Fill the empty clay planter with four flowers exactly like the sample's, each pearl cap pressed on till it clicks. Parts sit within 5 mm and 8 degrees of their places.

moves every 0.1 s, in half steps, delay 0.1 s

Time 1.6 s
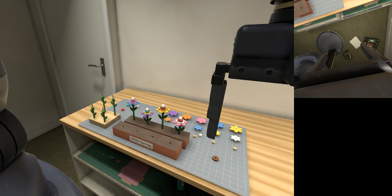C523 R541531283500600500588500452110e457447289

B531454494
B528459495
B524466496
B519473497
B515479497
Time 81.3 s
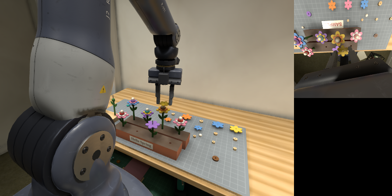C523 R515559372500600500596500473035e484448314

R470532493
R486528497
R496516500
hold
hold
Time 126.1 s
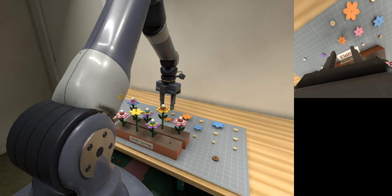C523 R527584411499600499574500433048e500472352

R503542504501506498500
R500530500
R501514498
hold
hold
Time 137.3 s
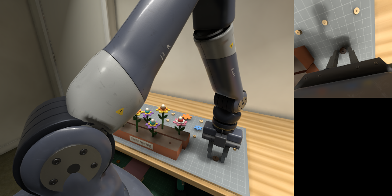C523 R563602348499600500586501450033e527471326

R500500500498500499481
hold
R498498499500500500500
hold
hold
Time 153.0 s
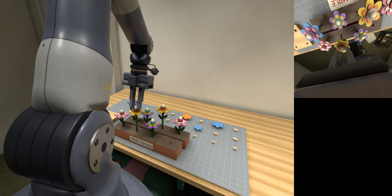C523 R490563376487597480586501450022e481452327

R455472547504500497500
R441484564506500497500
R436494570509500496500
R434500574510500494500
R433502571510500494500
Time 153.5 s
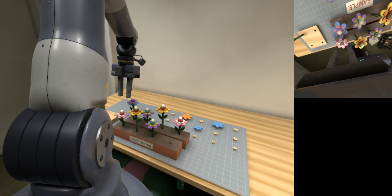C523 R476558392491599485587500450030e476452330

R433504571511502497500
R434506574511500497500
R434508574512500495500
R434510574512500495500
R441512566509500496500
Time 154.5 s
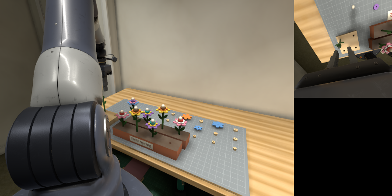C523 R443563427499600500586500450030e460467352

R492506507
hold
hold
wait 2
R503512499
R503528499
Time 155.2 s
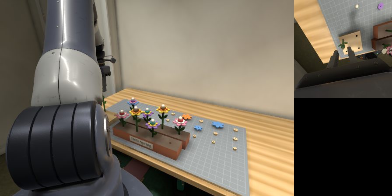C523 R441565429499600500586501450030e459469355

R501536498
R501534498
R501528498
R501518498
R502508496
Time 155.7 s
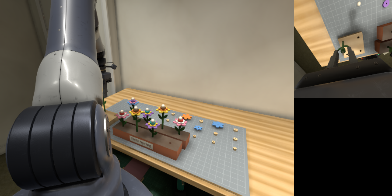C523 R442573429499600500586501450030e458473358

R502502496
hold
R501498498501500498479
hold
hold
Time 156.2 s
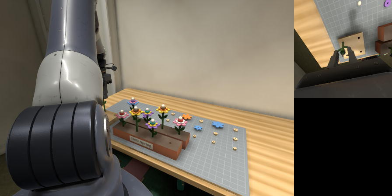C523 R442575429500600500586500450025e458473358

hold
hold
hold
R499478497
R502456496
R509432491
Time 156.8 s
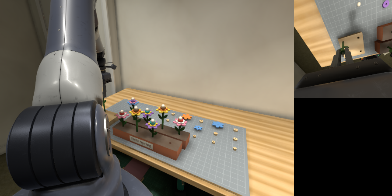C523 R442572429500600500586500450015e458472357

R517416484
R534412470
R551418454
R564428443
R568436439
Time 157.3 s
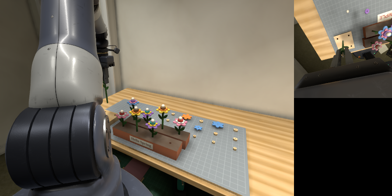C523 R451550421500600501586501450015e463462346

R572444436
R576450434
R578454433
R578460433
R579466431
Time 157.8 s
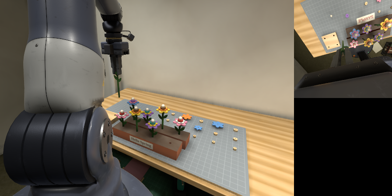C523 R471536404499600501586501450015e472451326

R581472427
R581478427
R583484428
R586492427
R586500427
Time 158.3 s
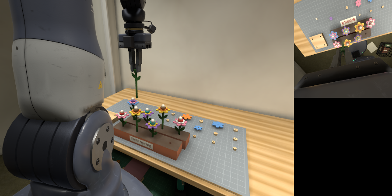C523 R493530385499600501586501450015e475446308

R583510428
R582524430498500499500
R577542434
R569558441
R556572453
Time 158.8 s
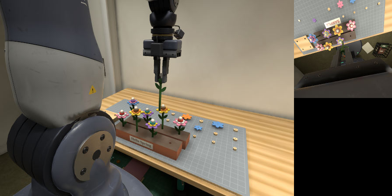C523 R515537366499600500586501450015e476445300

R543582466
R527578478
R514566487
R505550494
R501534498
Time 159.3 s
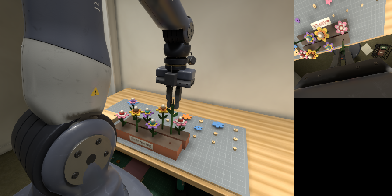C523 R523557359500600500586500450015e483446306

R500518500
hold
hold
hold
R498506495
R497514492
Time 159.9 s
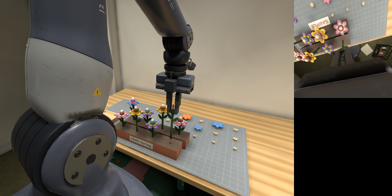C523 R523560359500600500586500450015e484447309

R497514494
R497512496
R499512497
R501514498
R500520500
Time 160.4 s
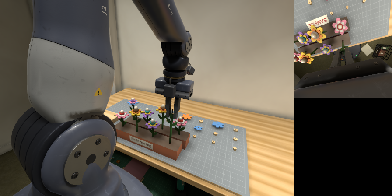C523 R523564358500600500586500450015e486447310

R500526500
R500528500
R501526498
R501518498
R500508500
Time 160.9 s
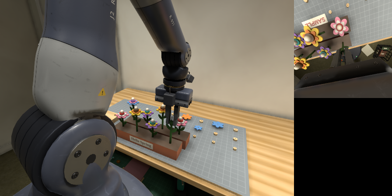C523 R523571358500600500586500450015e489449315

R500502500
hold
hold
R501500498501500498513
hold
hold
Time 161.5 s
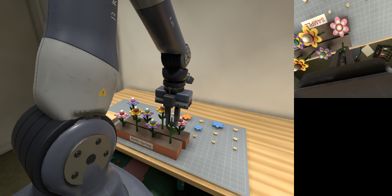C523 R523572358500600500586500450022e490449315

hold
hold
hold
R498480499
R502458501500500500537
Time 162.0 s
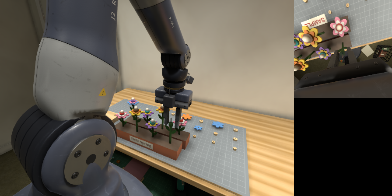C523 R523572358500600500586500450028e490449315

R519450510
R540456523
R565480541499496502500
R581506552499490502500
R588522555500488500500
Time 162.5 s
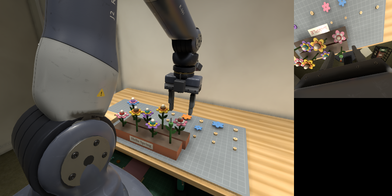C523 R533562365500600500588500452062e490449314

R588528553500490500500
R588532553500490500500
R587534554501488498500
R585538554501488498500
R584540551503490499500
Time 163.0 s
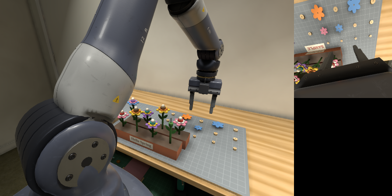C523 R558571381499600500592500462065e509461331

R584542551503490499500
R582546550501490498500
R575550546501490498500
R568552542501490498500
R554550535501492498500
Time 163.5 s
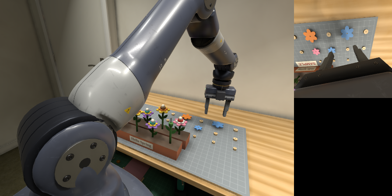C523 R580583395499600500596501471065e526481343

R539546525
R524538515
R511528506
R502514501
R500502500
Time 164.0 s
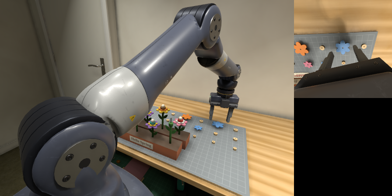C523 R587594400499600500596501473065e533496349

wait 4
R498498499
hold
hold
hold
R498514499
R498530499499498502500
R498532499
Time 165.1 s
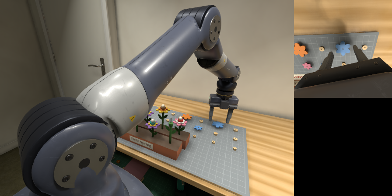C523 R587596400500600500596500473065e533497349

R499522497
R497510496
hold
hold
R500498500501500498481
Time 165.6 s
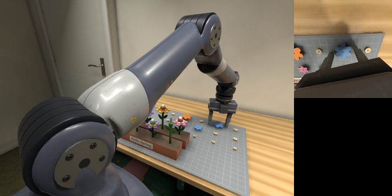C523 R587601400499600500597501474065e534500350

hold
hold
hold
hold
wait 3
R497480496
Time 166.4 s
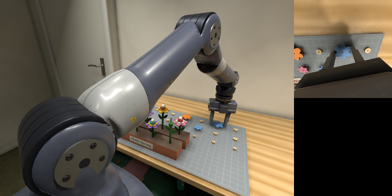C523 R587601400500600500597500474052e534500350

R496460495
R483442489
R467432481
R450428471
R437432465
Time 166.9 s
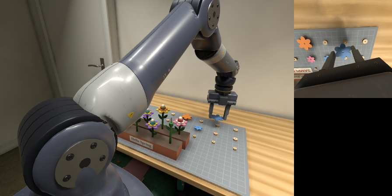C523 R582587397500600500597500474052e530490347

R428440460
R424448456
R420452454
R419456453
R417460452
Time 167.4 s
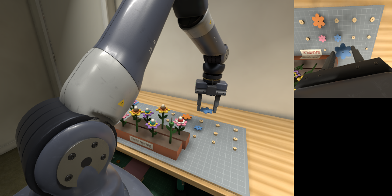C523 R562573385500600500597500474052e516468337

R419462453
R417464452
R414468453
R419474453
R427478457
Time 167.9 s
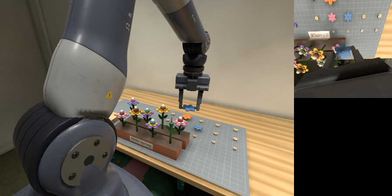C523 R539563372500600500597500474052e498454323

R440484464
R448490470
R462494478
R474498484
R487502491
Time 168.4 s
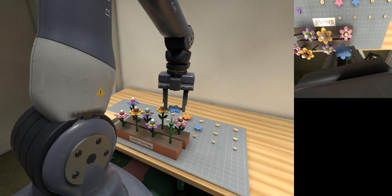C523 R525560364500600500597500474052e487448313

R496500498
hold
hold
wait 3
R503500499
hold
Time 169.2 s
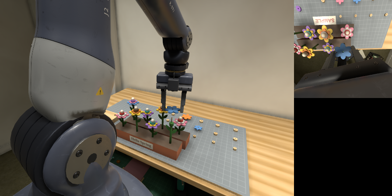C523 R524561363500600500597500474052e486448312

hold
hold
R495504484
R493510471
R492514473
R495514484
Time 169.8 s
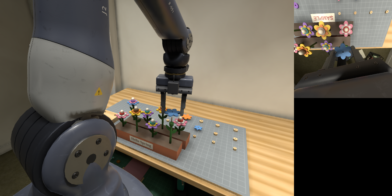C523 R523562360500600500597500474052e486447310

R499514493
R500516496
R501522498
R500528500
R500522500
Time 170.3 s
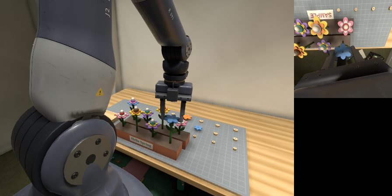C523 R523568358500600500597500474052e487448312

R498512499
hold
R501500498
hold
hold
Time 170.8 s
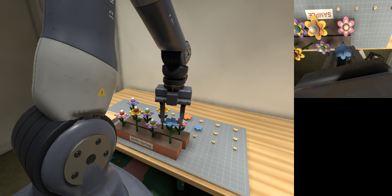C523 R523570358500600500597500474052e489449314

R500500500500500500510
hold
hold
hold
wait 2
R499480497
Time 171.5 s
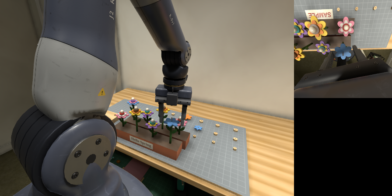C523 R523570358500600500597500474062e489449314

R502460501500500500486
R510450519500498500500
R522450541500494500500
R532468564500486500500
R542490583500478500500
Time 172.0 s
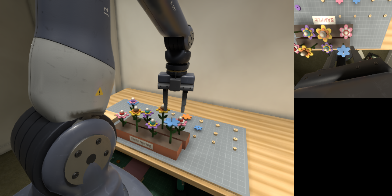C523 R526559365500600500597500477048e486448311

R546508589500476500500
R544522589502476501500
R542536583502474501500
R540548580500474500500
R535562570501476498500
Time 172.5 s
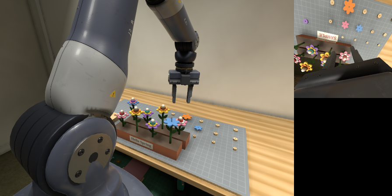C523 R538565389499600500600501501048e498456330

R530572559503476499500
R524580544503476499500
R515580531503480499500
R509572518501484498500
R505558507500490500500
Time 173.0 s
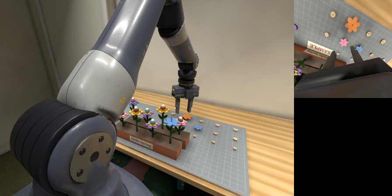C523 R544585403499600500598501522048e509472347

R502544501
R502528501
R500514500
hold
hold
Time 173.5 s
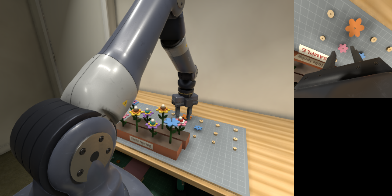C523 R545594404499600500597501525048e512478352

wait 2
R499498497
hold
R499498497
hold
R499498497
hold
R499500497
R499512497501498498500
R499524497
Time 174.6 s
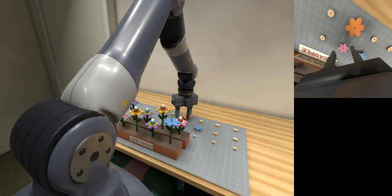C523 R545595403499600500597501525048e512478352

R501526498
R501520498
R499510497
hold
hold
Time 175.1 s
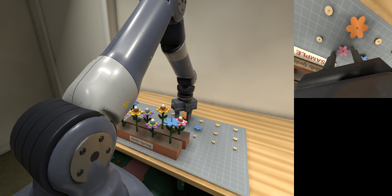C523 R545600403500600500597500526048e513481354

R500498500500500500481
hold
hold
hold
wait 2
R499480497
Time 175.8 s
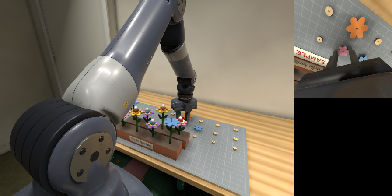C523 R545600403500600500597500526035e513481354

R498458495
R496434491
R490420484
R483410468
R476410456
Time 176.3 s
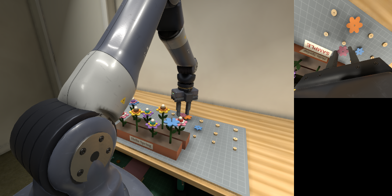C523 R543585401500600500597500526035e509473348

R469416443
R462428435
R458440426
R454450419
R453460417
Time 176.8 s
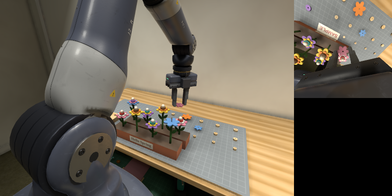C523 R533565383500600500597500526035e497456330

R455472422
R461482432
R469490443
R477500458
R485504472
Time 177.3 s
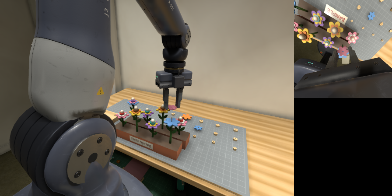C523 R523559365500600500597500526035e486448312

R492504485
hold
hold
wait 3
R502500501
hold
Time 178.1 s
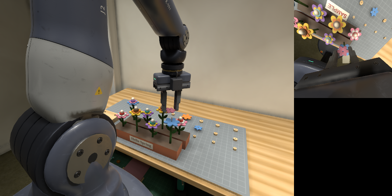C523 R521560362500600500597500526035e484447310

hold
hold
R503504486
R506510476
R507514479501500498500
R503516486
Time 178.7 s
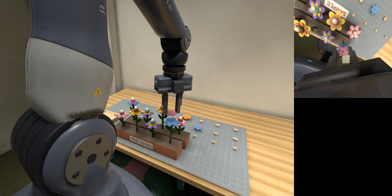C523 R522561359500600500597500526035e485447309

R501514494
R502514496
R501518498
R500522500
R500518500
